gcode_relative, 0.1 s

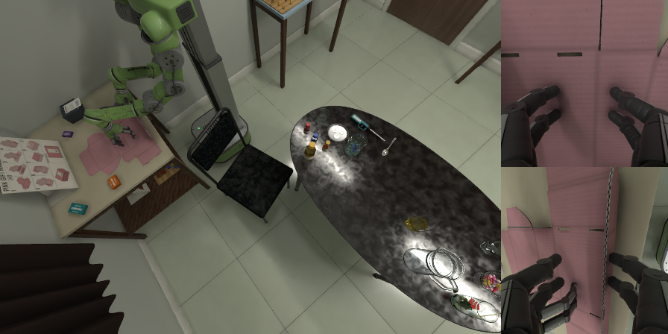R 459 -85 79, 47 1 -88, -88 -3 -47, 62, tips 18 -38 147, 18 40 147, -18 40 146, -18 -38 147. L 567 28 18, 0 0 -100, 100 0 0, 66, tips 19 41 147, 18 -41 147, -18 -41 147, -18 43 147. Base. Camera 209 1085 1092, -12 -34 -93, -79 60 -13

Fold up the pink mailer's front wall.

T1 G91 G1 X10.9 Y-0.3 Z-4.8 A0.0 B0.0 C0.0 S45.8
T1 M100 (middle) 0.0 -1.7 0.3
T2 G91 G1 X0.0 Y0.0 Z0.0 A0.0 B0.0 C0.0 S65.9
T2 M100 (ring) 0.0 -1.2 -0.1
